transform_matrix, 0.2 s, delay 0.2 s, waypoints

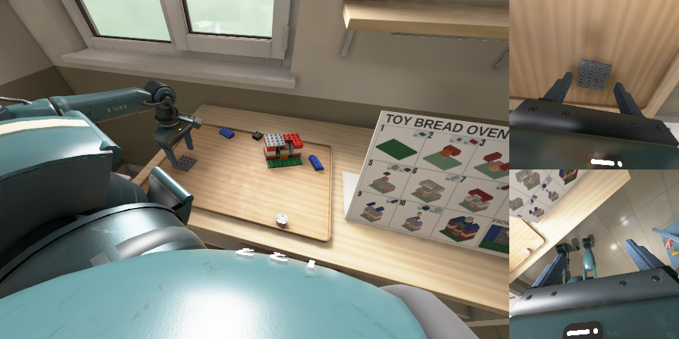R 396 -264 329, 0 0 -100, 0 -100 0, 110. L 293 544 57, -1 0 -100, -95 -30 1, 77. Base. Head 40 48. Camera 90 51 496, 52 43 -74, 64 -77 0
right matrix: 1.000 0.000 0.000 0.396 0.000 -1.000 0.000 -0.264 0.000 0.000 -1.000 0.329; gripper: 0.110
left matrix: 0.305 -0.952 -0.007 0.293 -0.952 -0.305 -0.003 0.544 0.000 0.007 -1.000 0.057; gripper: 0.077
base: 0.000 0.000 0.000
head: 0.697 0.833

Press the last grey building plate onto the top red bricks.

right matrix: 1.000 0.000 0.000 0.397 0.000 -1.000 0.000 -0.264 0.000 0.000 -1.000 0.329
left matrix: 0.315 -0.949 -0.008 0.293 -0.949 -0.315 -0.001 0.543 -0.002 0.008 -1.000 0.036
base: 0.000 0.000 -0.001
